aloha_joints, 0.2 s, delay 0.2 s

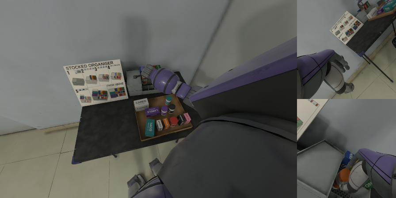R joints 34 33 -27 78 1 -55 54, 567 -347 882, 20 -10 -98, 87 -44 22, 23, tips 15 21 124, 15 72 126, 6 45 63, -10 43 55. L joints -32 20 52 104 90 -68 -86, 176 455 881, 27 3 -96, -81 54 -21, 40, tips 15 -19 124, 24 -74 125, 6 -75 125, -10 -40 66. Torso joints 532. Base. Head -35 55. Camera 71 -41 1417, 47 -33 -82, -57 -82 0
[-0.562, 0.351, 0.902, 1.815, 1.565, -1.187, -1.495, 0.42, 0.015, -0.019, 0.124, 0.024, -0.074, 0.125, 0.006, -0.075, 0.125, -0.010, -0.040, 0.066, 0.595, 0.575, -0.465, 1.362, 0.017, -0.957, 0.942, 0.24, 0.015, 0.021, 0.124, 0.015, 0.072, 0.126, 0.006, 0.045, 0.063, -0.010, 0.043, 0.055, 0.532, 0.000, 0.000, 0.000, -0.610, 0.961]

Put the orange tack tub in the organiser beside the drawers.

[-0.561, 0.351, 0.902, 1.814, 1.565, -1.187, -1.495, 0.42, 0.015, -0.020, 0.124, 0.024, -0.074, 0.125, 0.006, -0.075, 0.125, -0.010, -0.040, 0.066, 0.591, 0.557, -0.467, 1.325, -0.014, -0.921, 0.956, 0.08, 0.016, 0.029, 0.123, 0.016, 0.065, 0.124, 0.006, 0.045, 0.063, -0.010, 0.042, 0.056, 0.532, 0.000, 0.000, 0.000, -0.609, 0.961]
